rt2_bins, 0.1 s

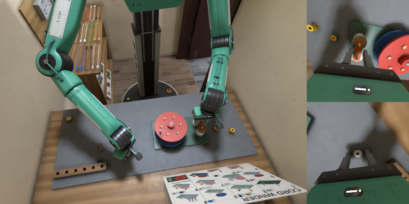R 606 -261 22, 0 0 -100, 73 -68 0, 47. L 570 122 108, 0 0 -100, -13 -99 0, 33. Base. Camera 878 -198 851, -54 14 -83, 24 97 0

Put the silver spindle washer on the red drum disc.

0 128 128 128 128 128 128 224 128 128 128 128 128 128 179 128 128 128
